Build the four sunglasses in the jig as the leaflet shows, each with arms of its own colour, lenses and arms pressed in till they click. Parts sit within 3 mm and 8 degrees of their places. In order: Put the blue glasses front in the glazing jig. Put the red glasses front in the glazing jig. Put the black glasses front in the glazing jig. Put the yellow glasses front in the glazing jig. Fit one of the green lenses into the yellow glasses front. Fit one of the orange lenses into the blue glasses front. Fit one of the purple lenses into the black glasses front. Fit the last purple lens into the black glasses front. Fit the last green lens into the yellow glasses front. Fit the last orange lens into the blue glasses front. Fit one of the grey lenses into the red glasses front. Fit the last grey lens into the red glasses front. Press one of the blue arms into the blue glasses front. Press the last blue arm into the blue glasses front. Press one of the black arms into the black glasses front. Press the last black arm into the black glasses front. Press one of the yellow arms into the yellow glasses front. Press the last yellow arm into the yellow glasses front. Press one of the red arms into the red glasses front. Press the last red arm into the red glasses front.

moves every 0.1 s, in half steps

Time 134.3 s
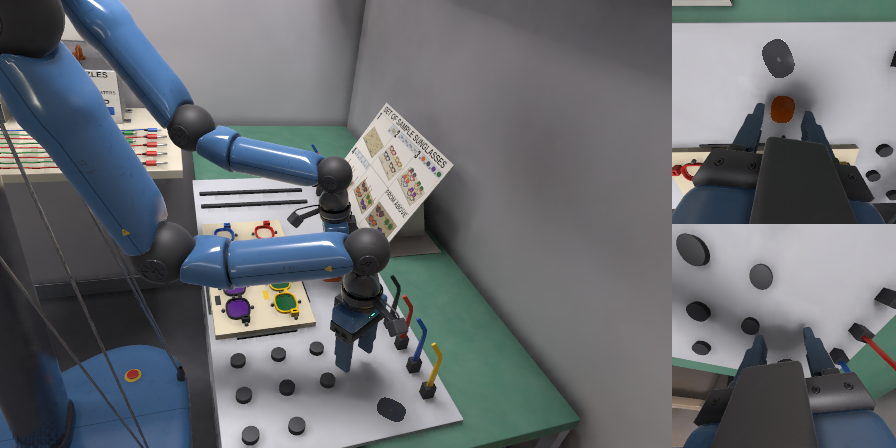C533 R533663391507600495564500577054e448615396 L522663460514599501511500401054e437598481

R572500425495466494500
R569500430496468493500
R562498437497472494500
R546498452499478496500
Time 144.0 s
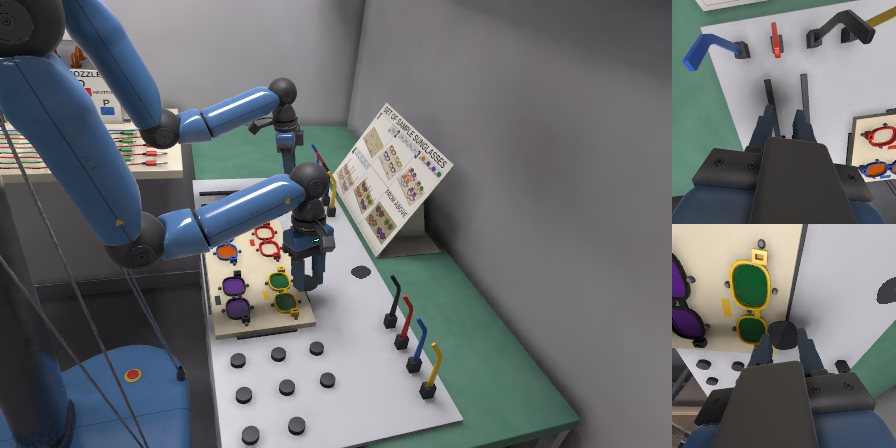C533 R507660437509599488581500559037e432619408 L488653549516599499498500400029e410615516

R437508594501520501500 L542488581502456493500
R439510593501522501500 L532490561502466496500
R439510593501520501500 L520494539502478496500
R442510587501518501500 L511496517503490497500
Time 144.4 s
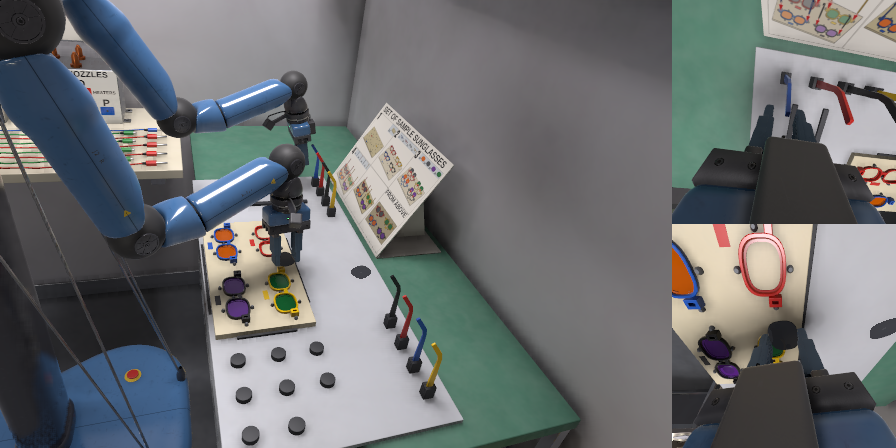C533 R492662460507599486590500544037e430619414 L496651566519598505529499404029e417610522

R448508579501518501500 L504498504501496499500
R460506559501514501500
R473504539501508499500
R488502519501504499500
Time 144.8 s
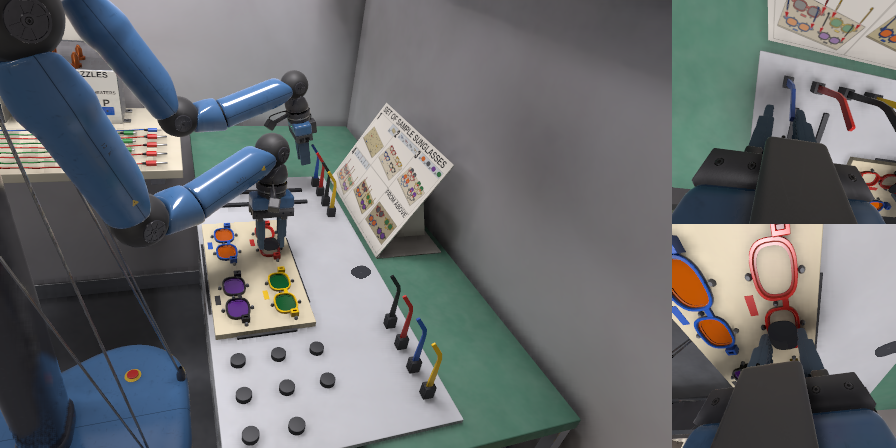C533 R482664473505599486594500535037e430617420 L496651567520598506531500405029e418610522

hold
R500500500
hold
hold
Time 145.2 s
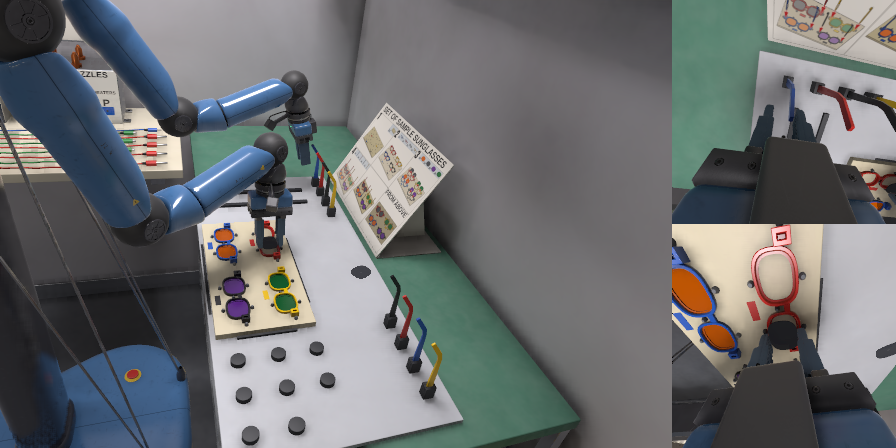C533 R482664474505599487594500534037e430617420 L497651566520598506531500405029e418610522

R503510500
R506520500500500503510
R503514500501500501508
R500504500500500500500
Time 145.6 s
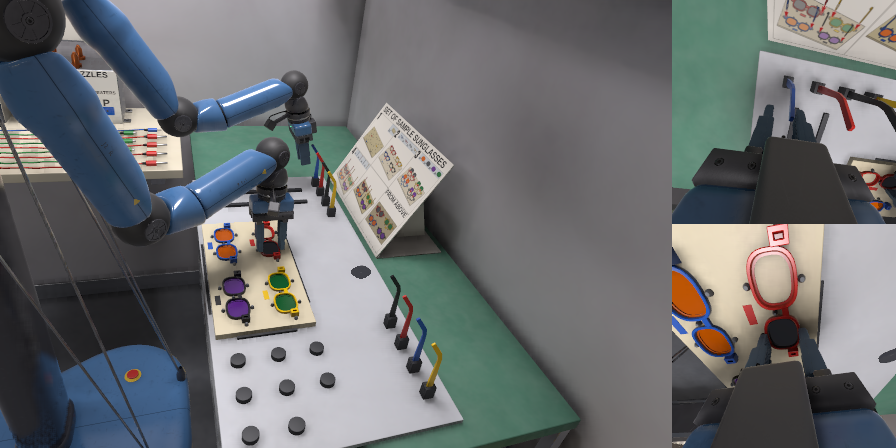C533 R483666474504599487594500534042e430617420 L496651566520598506531500405029e418610522

hold
R500500500501500501500
R500500503508500503500
R498498507517500506500
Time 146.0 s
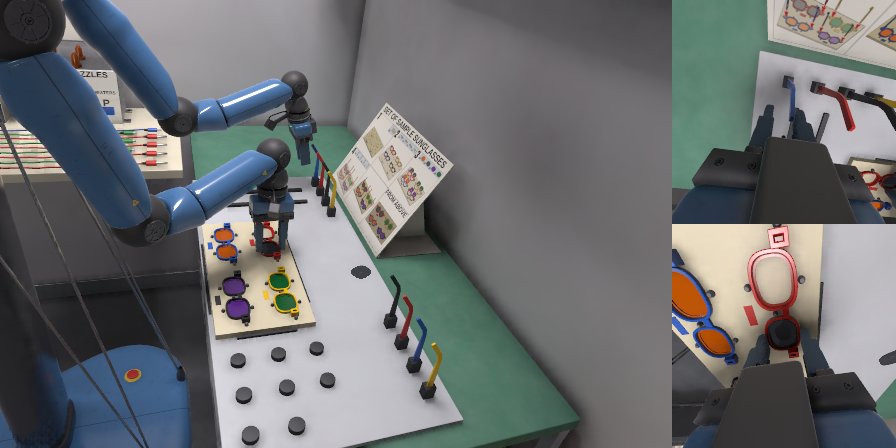C533 R483666475503600491594500534045e430617420 L497651566520598506531500405029e418610522

R498498507518500505500
R498498504515500505500
R500496503
R499498501503500500500
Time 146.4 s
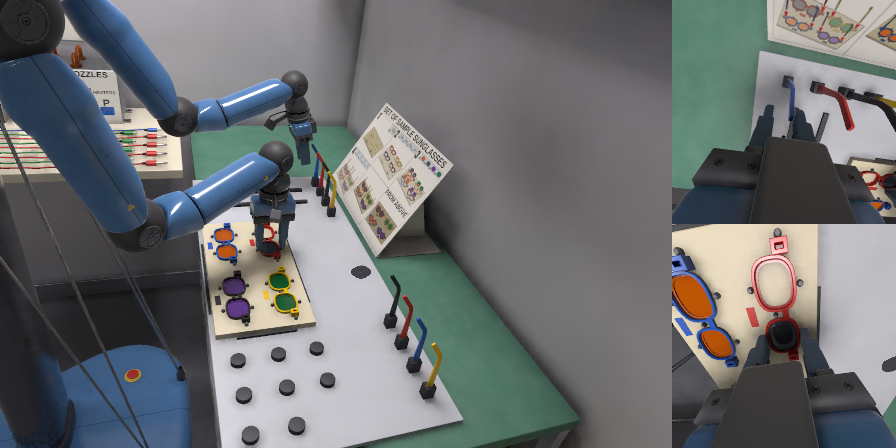C533 R483666476500600500594500534045e430618417 L496651566520598506531500405029e418610522

R499500501
R500500500500500500467
hold
hold
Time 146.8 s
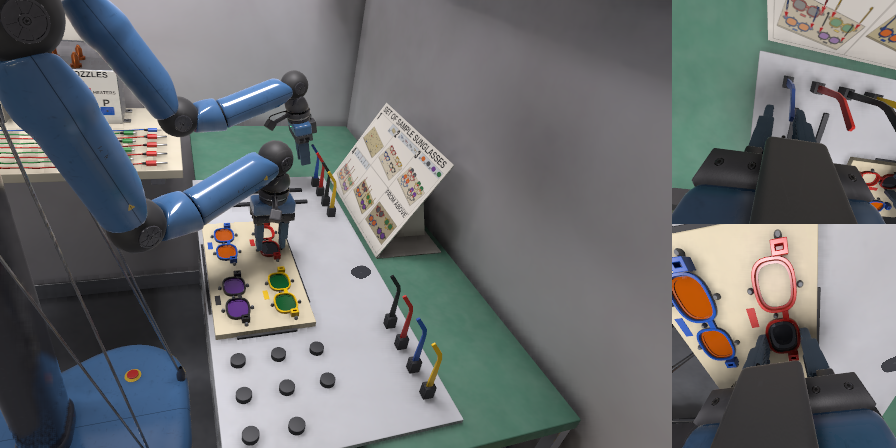C533 R483666476500600500594500534045e429618417 L497651566520598506531500405029e418610522

hold
hold
hold
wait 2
R500500500
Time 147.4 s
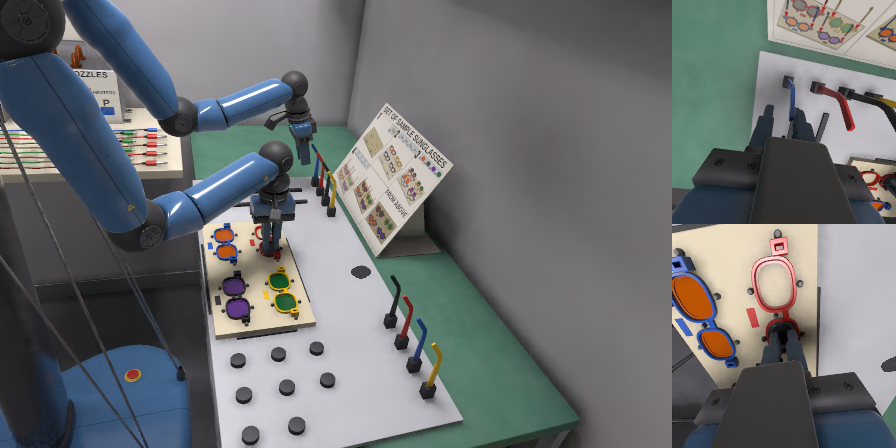C533 R483666476500600500594500534012e429618417 L497651566520598506531500405029e418610522

R500506500
R500514500
R499516499
R499516499
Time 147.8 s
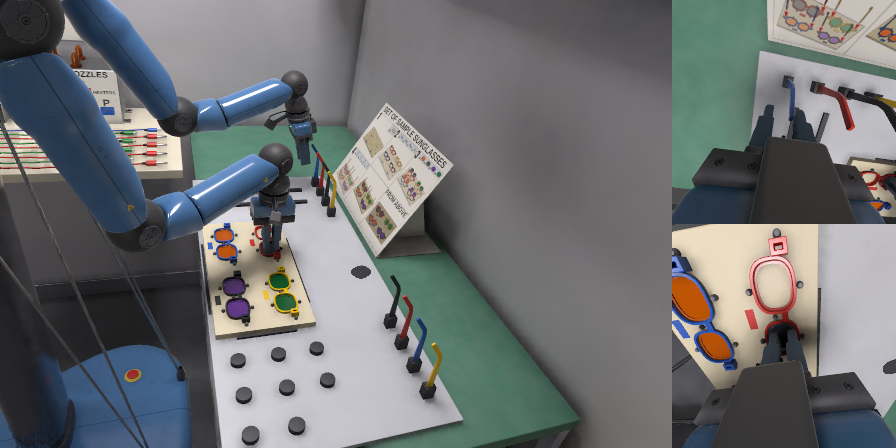C533 R483667476500600500594500534012e429618417 L496651566520598506531500405029e418610522

R499520499
R499524499
hold
hold
R499500499
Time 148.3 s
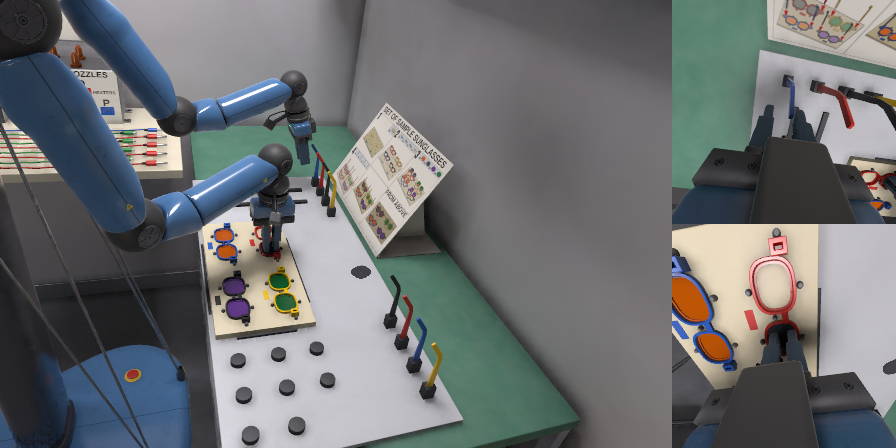C533 R483668476501600500594499534012e429618417 L496651566520598506531500405029e418610522

R503480497499504501500
R527470497500516500500
R553476492500530500540
R577488486500546500540
